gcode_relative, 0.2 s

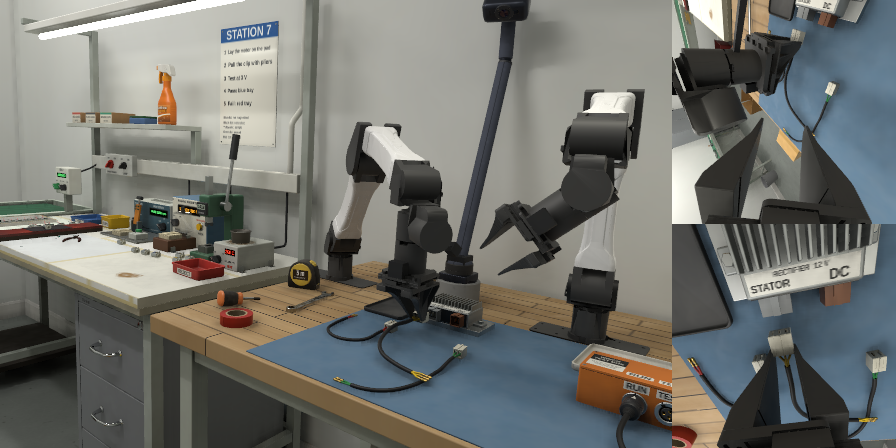R 268 53 838, -1 -2 -100, -2 100 -2, 22. L 313 211 978, 20 -73 -65, -3 66 -75, 46. Camera 1124 542 1146, -77 -62 -15, -63 77 4

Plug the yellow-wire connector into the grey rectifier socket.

T1 G91 G1 X-8.8 Y0.6 Z-5.8 A0.6 B0.4 C-0.3 S11.8
